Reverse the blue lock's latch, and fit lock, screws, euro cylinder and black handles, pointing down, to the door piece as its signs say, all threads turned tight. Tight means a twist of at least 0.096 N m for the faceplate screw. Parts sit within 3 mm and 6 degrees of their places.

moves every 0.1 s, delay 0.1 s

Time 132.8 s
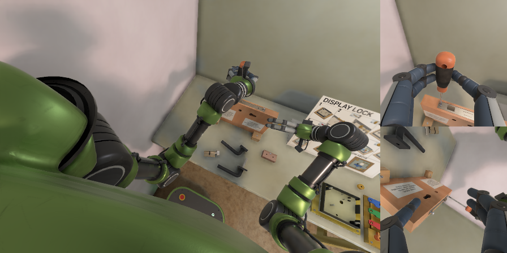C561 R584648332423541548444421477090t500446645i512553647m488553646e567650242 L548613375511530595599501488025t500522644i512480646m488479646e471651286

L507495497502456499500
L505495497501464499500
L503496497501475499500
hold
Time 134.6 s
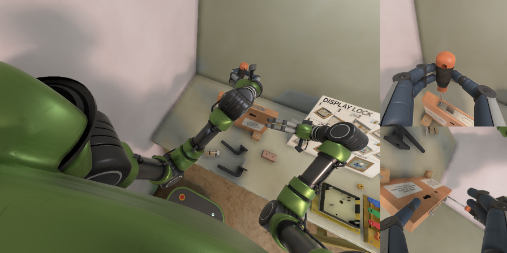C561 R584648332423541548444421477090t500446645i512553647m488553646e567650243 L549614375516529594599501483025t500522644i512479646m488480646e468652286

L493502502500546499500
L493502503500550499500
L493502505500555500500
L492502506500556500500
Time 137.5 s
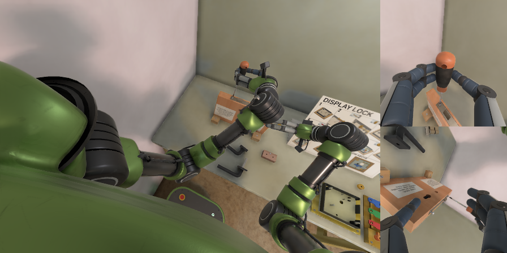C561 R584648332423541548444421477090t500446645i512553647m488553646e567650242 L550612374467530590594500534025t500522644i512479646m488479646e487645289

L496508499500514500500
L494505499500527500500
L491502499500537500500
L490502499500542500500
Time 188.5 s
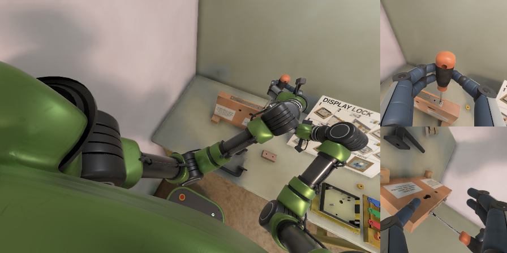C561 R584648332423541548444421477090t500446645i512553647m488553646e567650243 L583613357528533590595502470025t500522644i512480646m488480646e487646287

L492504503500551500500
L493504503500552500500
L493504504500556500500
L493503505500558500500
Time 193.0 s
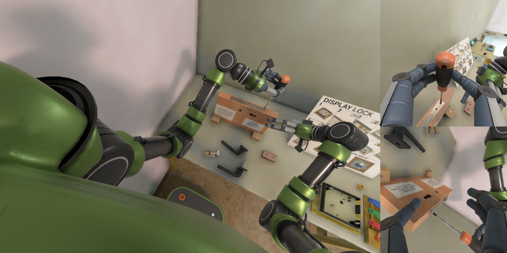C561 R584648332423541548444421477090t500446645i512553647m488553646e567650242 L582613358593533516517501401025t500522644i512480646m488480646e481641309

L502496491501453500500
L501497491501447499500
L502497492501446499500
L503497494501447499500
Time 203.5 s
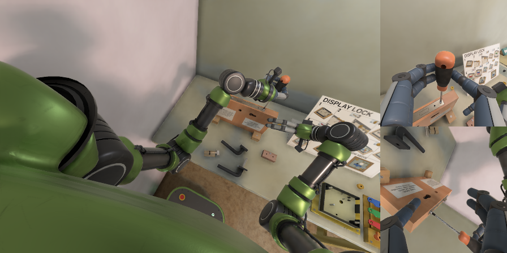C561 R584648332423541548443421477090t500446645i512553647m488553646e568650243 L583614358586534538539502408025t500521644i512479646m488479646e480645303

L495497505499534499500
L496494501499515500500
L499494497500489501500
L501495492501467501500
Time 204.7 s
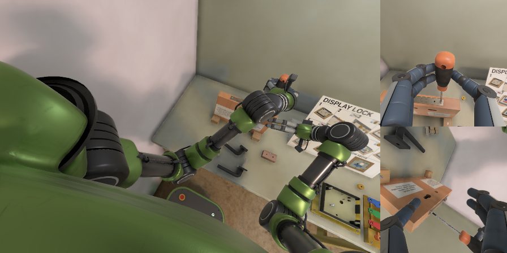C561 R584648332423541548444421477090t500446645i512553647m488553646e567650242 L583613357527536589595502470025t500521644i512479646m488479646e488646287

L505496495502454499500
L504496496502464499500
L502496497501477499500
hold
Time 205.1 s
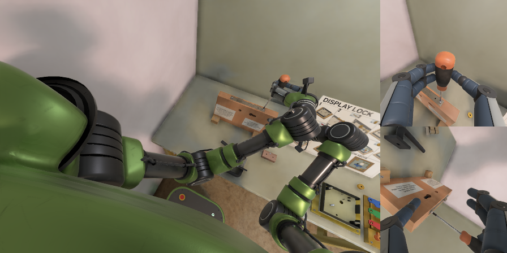C561 R584648332423541548444421477090t500446645i512553647m488553646e567650242 L584613356487534593599501513025t500521644i512479646m488479646e501638284

hold
hold
hold
hold
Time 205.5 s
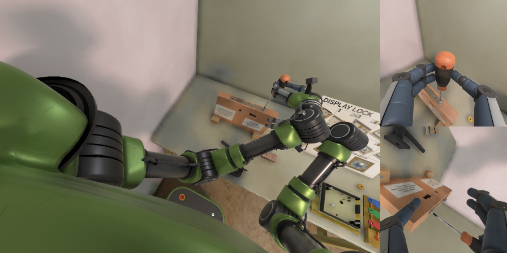C561 R584648332423541548444421477090t500446645i512553647m488553646e567650242 L584612356484534593599501517025t500521644i512479646m488479646e503637284

hold
L499503499
L498507499500502500500
L496508500500513500500
L494505500500527500500
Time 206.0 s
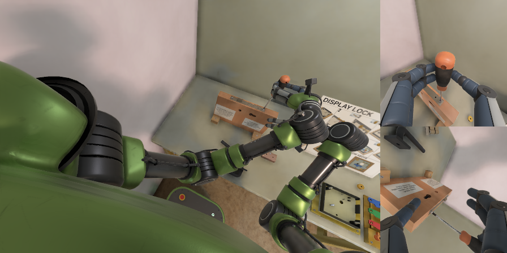C561 R584648332423541548444421477090t500446645i512553647m488553646e567650242 L584614356487534593599501514025t500521644i512479646m488479646e501638284

L491504501500539500500
L490504501500546500500
L490504502500549500500
L491504502500550500500
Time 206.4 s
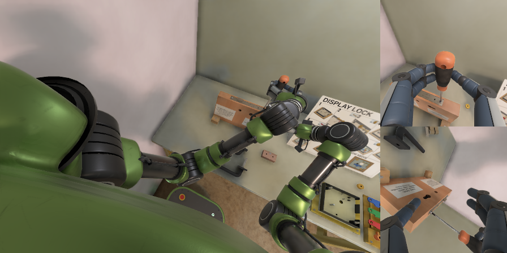C561 R584648332423541548444421477090t500446645i512553647m488553646e567650243 L583614357528534590595502470025t500521644i512479646m488479646e487646287

L492504503500550500500
L493504504500552500500
L494504505500556500500
L494503506500558500500
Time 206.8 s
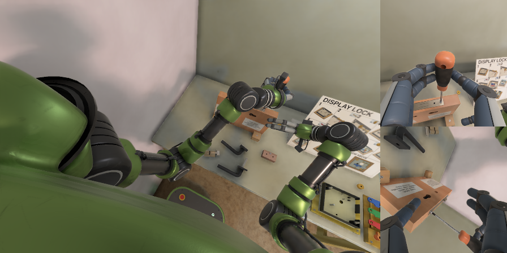C561 R584648333423541548444421477090t500446645i512553647m488553646e568650243 L583614358571534562565502424025t500521644i512479646m488479646e479648295

L494503507500556500500
L494501507500549499500
L495497505499534499500
L496494501499515500500
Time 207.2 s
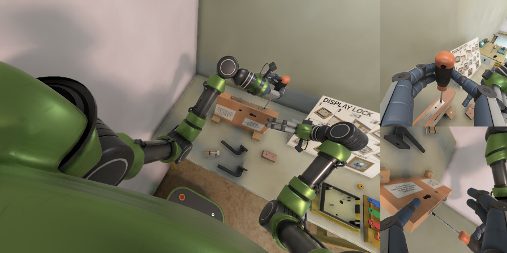C561 R584648332423541548444421477090t500446645i512553647m488553646e567650242 L582614358593534517517502402025t500521644i512479646m488479646e481641310

L499494496500489501500
L501495492501467501500
L502497490501453500500
L501497491501447499500
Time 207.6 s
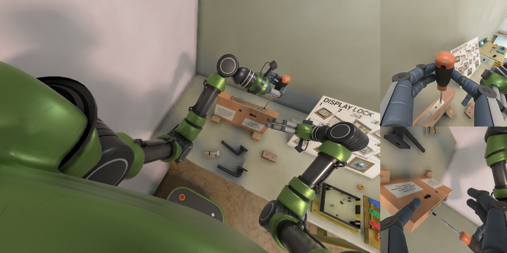C561 R584648332423541548444421477090t500446645i512553647m488553646e567650242 L582613357586536537539502408025t500521644i512479646m488479646e480645302

L502497492501446499500
L503497494501446498500
L504496494501447498500
L504496495501448498500
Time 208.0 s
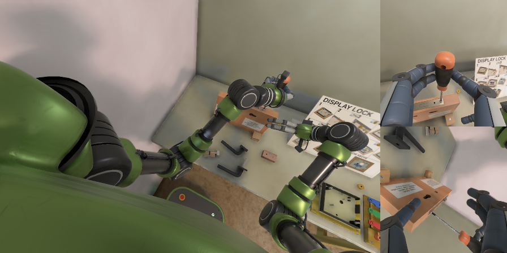C561 R584648332423541548444421477090t500446645i512553647m488553646e567650242 L583614357551536578583502445025t500521644i512479646m488479646e482648290

L505496495501447499500
L506496495502448499500
L506496495502454499500
L504496496502464499500
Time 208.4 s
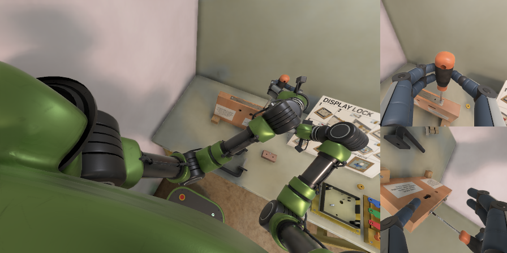C561 R584648332423541548444421477090t500446645i512553647m488553646e567650242 L584613357502535594600502497025t500521644i512479646m488479646e496642285

L502496497501477499500
hold
hold
hold
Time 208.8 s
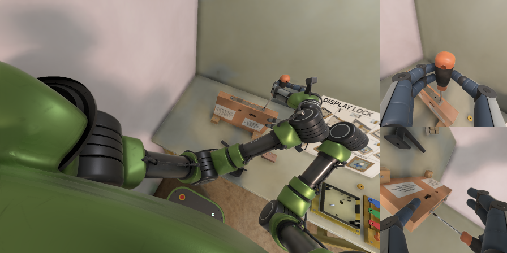C561 R584648332423541548444421477090t500446645i512553647m488553646e567650242 L584613356484535592599501517025t500521644i512479646m488479646e503637284

hold
hold
hold
L498503500
L498507500500502500500
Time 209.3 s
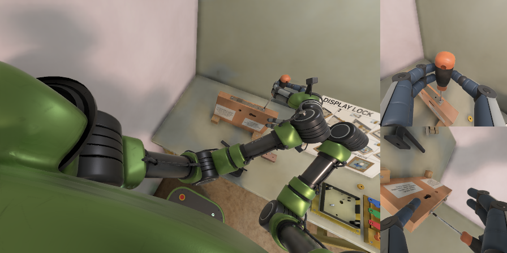C561 R584648332423541548444421477090t500446645i512553647m488553646e567650242 L584613356484535592599501517025t500521644i512479646m488479646e503637284

L496508500500513500500
L494505500500527500500
L491504500500539500500
L490504501500546500500
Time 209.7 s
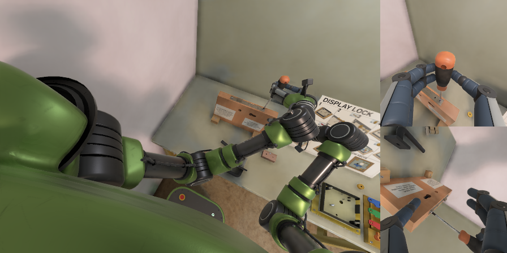C561 R584648332423541548444421477090t500446645i512553647m488553646e567650243 L584614357504534594600502495025t500521644i512479646m488479646e495643285

L490504502500549500500
L491504503500550500500
L492504503500550500500
L493504503500552500500
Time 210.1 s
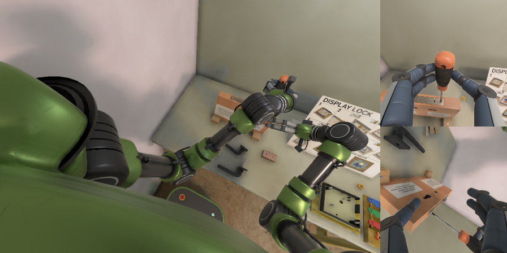C561 R584648332423541548444421477090t500446645i512553647m488553646e568650243 L583614357550535579584502446025t500521644i512479646m488479646e481648289

L494504504500556500500
L494503506500558500500
L494503507500556500500
L494501507499549499500
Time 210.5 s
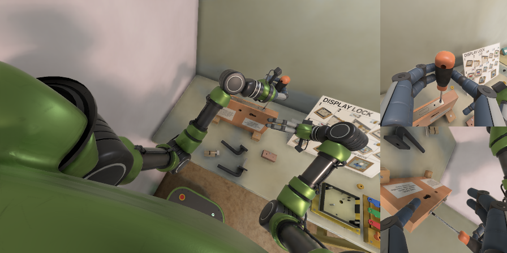C561 R584648332423541548443421477090t500446645i512553647m488553646e568650243 L583614358586535538539502408025t500521644i512479646m488479646e480645303

L495497505499534499500
L496494501499515500500
L499494496500489500500
L501495492501467500500
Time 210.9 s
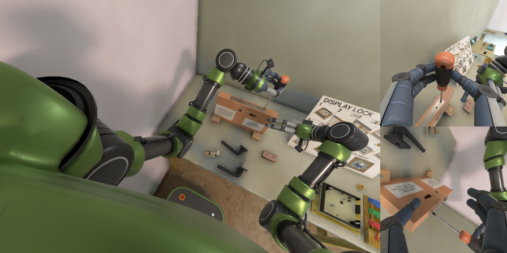C561 R584648332423541548444421477090t500446645i512553647m488553646e567650242 L581613358592535516517501401025t500521644i512479646m488479646e481641309

L501496490501453500500
L501497490501447500500
L502497492500446499500
L503497494501446498500
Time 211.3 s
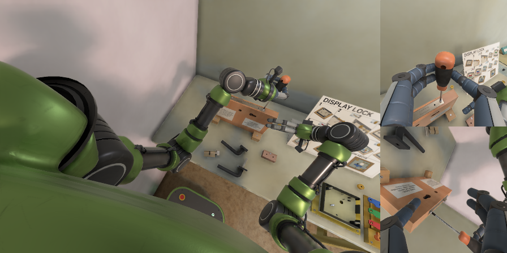C561 R584648332423541548444421477090t500446645i512553647m488553646e567650242 L583614357571536560564502423025t500521644i512479646m488479646e479647295

L504497495501447498500
L505496494502448498500
L505496494501447499500
L506496495502448499500
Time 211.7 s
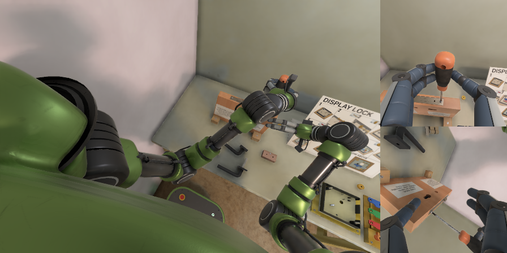C561 R584648332423541548444421477090t500446645i512553647m488553646e567650242 L583614357527536589595502470025t500521644i512479646m488479646e488646286

L505495496502454499500
L504495496502464499500
L502496497501477499500
hold
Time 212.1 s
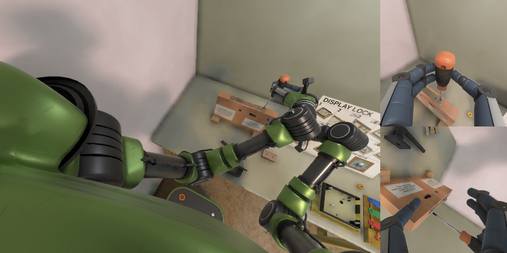C561 R584648332423541548444421477090t500446645i512553647m488553646e567650242 L584613356487535593599501513025t500521644i512479646m488479646e501638284

hold
hold
hold
hold
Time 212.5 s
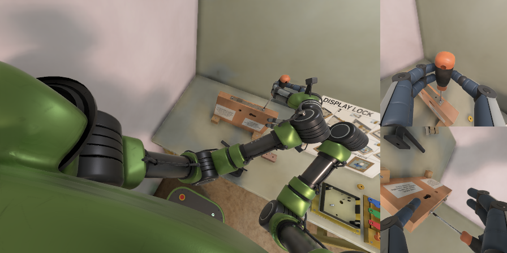C561 R584648332423541548444421477090t500446645i512553647m488553646e567650242 L584613356484535592599501517025t500521644i512479646m488479646e503637284

hold
L499503499
L498507499500502500500
L496508500500513500500
L493505500500527500500
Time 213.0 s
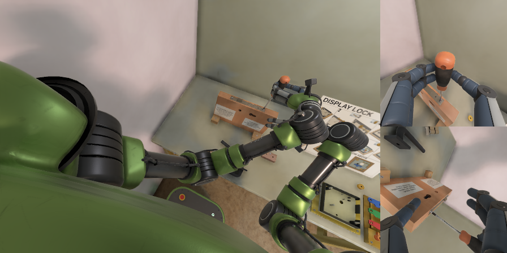C561 R584648332423541548444421477090t500446645i512553647m488553646e567650242 L584614356487535593599501514025t500521644i512479646m488479646e501639284

L491504501500539500500
L490504501500546500500
L491504502500549500500
L491504503500550500500
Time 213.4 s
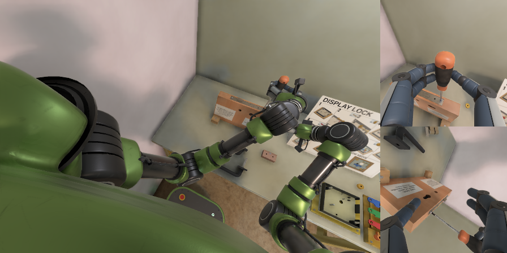C561 R584648332423541548444421477090t500446645i512553647m488553646e567650243 L583614357528535590595502470025t500521644i512479646m488479646e487646287

L492503503500550500500
L493504504500552500500
L494504505500556500500
L494503506500558500500
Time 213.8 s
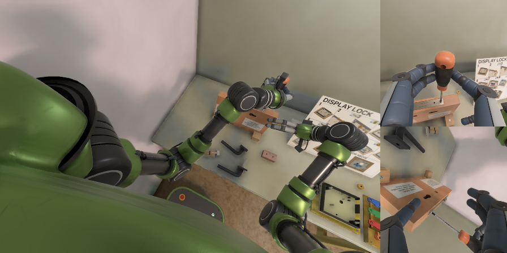C561 R584648332423541548444421477090t500446645i512553647m488553646e568650243 L583614358570535562565502424025t500521644i512479646m488479646e479648294

L494503507500556500500
L494501507500549499500
L495497505499534499500
L496494501499515500500
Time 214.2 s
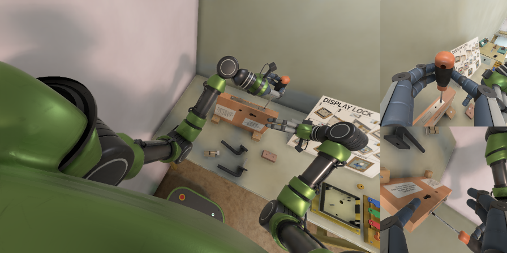C561 R584648332423541548444421477090t500446645i512553647m488553646e567650242 L582614358592534517517502402025t500521644i512479646m488479646e481641310

L499494496500489501500
L501495492500467501500
L501496490501453500500
L501497490501447499500
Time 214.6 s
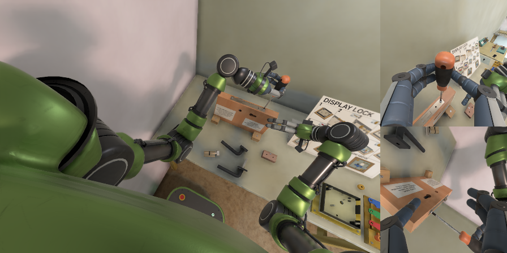C561 R584648332423541548444421477090t500446645i512553647m488553646e567650242 L582614357586536537539502408025t500521644i512479646m488479646e480644302

L502497492501446499500
L503497494501446498500
L504496495501447498500
L505496494502448498500
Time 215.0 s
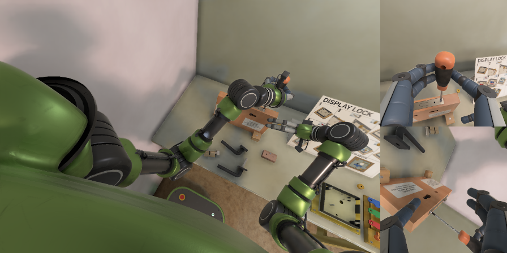C561 R584648332423541548444421477090t500446645i512553647m488553646e567650242 L583614357551536578583502445025t500521644i512479646m488479646e482648290

L505496494502447499500
L506496495502448499500
L505496496502454499500
L504496496502464499500
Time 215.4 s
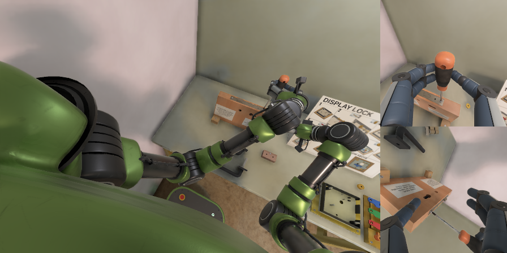C561 R584648332423541548444421477090t500446645i512553647m488553646e567650243 L583613357502535594600502497025t500521644i512479646m488479646e496642285

L502496497501477499500
hold
hold
hold
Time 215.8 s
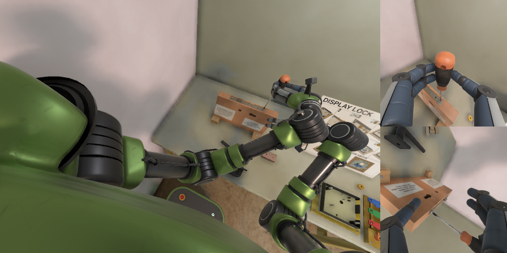C561 R584648332423541548444421477090t500446645i512553647m488553646e567650242 L584613356484535592599501517025t500521644i512479646m488479646e503637284

hold
hold
hold
L499503499
L498507499500502500500
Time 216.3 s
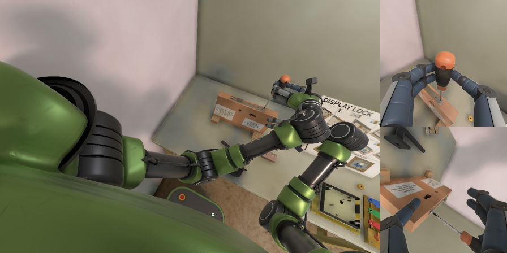C561 R584648332423541548444421477090t500446645i512553647m488553646e567650242 L584613356484535592599501517025t500521644i512479646m488479646e503637284

L496508500500513500500
L494505500500527500500
L491504500499539500500
L490504501499546500500
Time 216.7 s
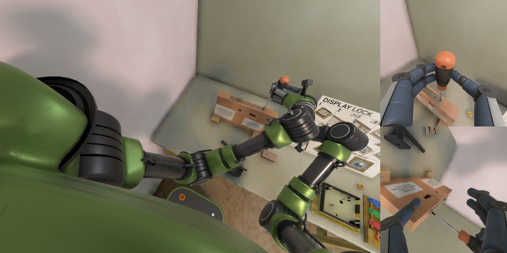C561 R584648332423541548444421477090t500446645i512553647m488553646e567650243 L584614356504535594600502495025t500521644i512479646m488479646e495643285

L490504502500549500500
L491504503500550500500
L492503503500550500500
L493504504500552500500
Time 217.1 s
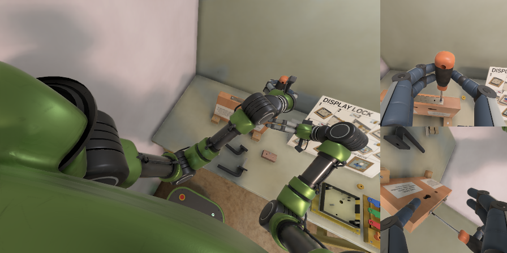C561 R584648332423541548444421477090t500446645i512553647m488553646e568650243 L583614357550535579584502446025t500521644i512479646m488479646e481648289

L493504505500556500500
L493503506500558500500
L494503507500556499500
L494501507500549499500
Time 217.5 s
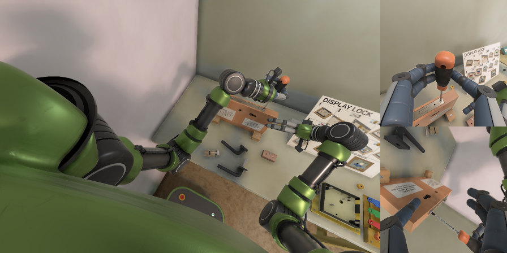C561 R584648332423541548443421477090t500446645i512553647m488553646e568650243 L582614358586535537539503408025t500521644i512479646m488479646e480645303

L495497505499534499500
L497494502499515500500
L499494497500489501500
L501495492500467501500
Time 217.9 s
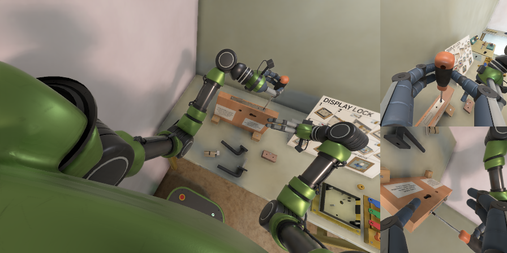C561 R584648332423541548444421477090t500446645i512553647m488553646e567650242 L581614358592535516516501401025t500521644i512479646m488479646e481641310

L501496489501453500500
L501497490501447499500
L502497492501446499500t500472488i500525490m500525490
L503497494501446498500
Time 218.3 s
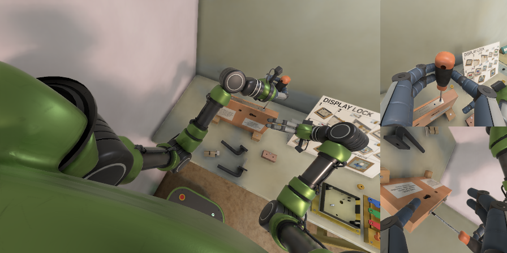C561 R584648332423541548444421477090t500446645i512553647m488553646e567650242 L582614357571537560564502423025t500521644i512479646m488479646e479647295

L504497494501447498500
L505496494502448498500
L506496495502447499500
L506496495502448499500
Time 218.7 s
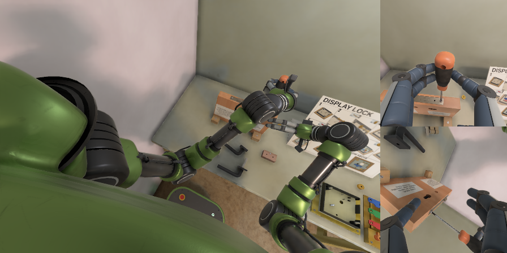C561 R584648332423541548444421477090t500446645i512553647m488553646e567650242 L583614357527536589595502470025t500521644i512479646m488479646e488646286

L506495496501454499500
L504495496501464499500
L502496497501477499500
hold
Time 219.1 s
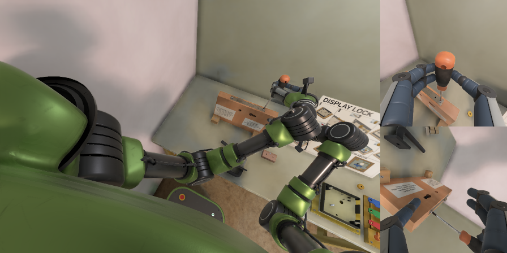C561 R584648332423541548444421477090t500446645i512553647m488553646e567650242 L584613356487535593599502513025t500521644i512479646m488479646e502638284

L498498499501495500500
hold
hold
L499499499
